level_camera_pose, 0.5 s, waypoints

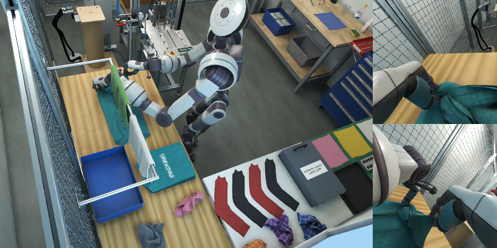R -154 1504 1392, -41 91 11, -88 -42 22, 0, tips 23 52 152, 31 71 155, 6 66 153. L -340 1628 1307, -3 100 1, 98 3 -22, 1, tips 21 -43 154, 30 -64 155, 6 -64 154. Base. Camera 1669, 16 82 55, 98 -19 0
R462876598459591511412458522000t500500500i500500500m500500500 L415907577497600501598503478001t500500500i500500500m500500500 B500500500

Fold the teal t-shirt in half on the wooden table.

R461876598t502526488i498478491m500493497 L415905577492600502597508477000t505463484i498525488m501510494
